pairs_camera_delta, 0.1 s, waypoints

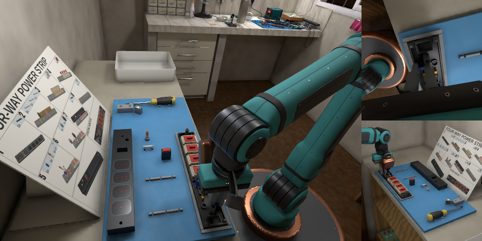R 87 199 534, -9 79 61, -98 5 -21, 13. Camera 514, 9 -79 -61

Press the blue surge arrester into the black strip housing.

position x=+0 y=+0 z=+0 rotation rx=+0.4 ry=-0.5 rz=-0.4 grip=-13
